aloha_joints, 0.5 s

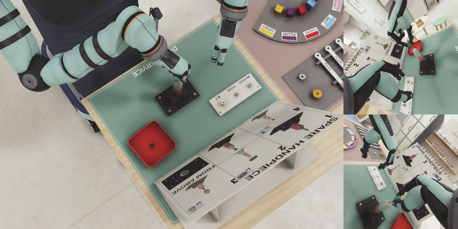R joints 55 13 -39 104 58 -113 79, 495 43 164, 5 5 -100, 93 37 6, 2, tips 12 29 104, 13 48 105, 6 38 53. L joints 65 69 -62 112 91 -57 28, 495 172 151, 0 -1 -100, -69 72 0, 40, tips 13 -13 104, 20 -65 105, 5 -66 105. Torso joints 258. Base. Camera 835 -232 1234, -24 18 -95, 58 82 1
[1.139, 1.209, -1.085, 1.952, 1.584, -0.987, 0.493, 0.50, 0.013, -0.013, 0.104, 0.020, -0.065, 0.105, 0.005, -0.066, 0.105, 0.960, 0.229, -0.684, 1.814, 1.013, -1.979, 1.370, 0.02, 0.012, 0.029, 0.104, 0.013, 0.048, 0.105, 0.006, 0.038, 0.053, 0.258, 0.000, 0.000, 0.000]

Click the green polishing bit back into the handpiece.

[1.139, 1.209, -1.085, 1.952, 1.584, -0.987, 0.493, 0.50, 0.013, -0.013, 0.104, 0.020, -0.065, 0.105, 0.006, -0.065, 0.105, 0.954, 0.231, -0.688, 1.813, 1.005, -1.968, 1.366, 0.00, 0.013, 0.037, 0.102, 0.014, 0.040, 0.102, 0.006, 0.038, 0.053, 0.258, 0.000, 0.000, 0.000]
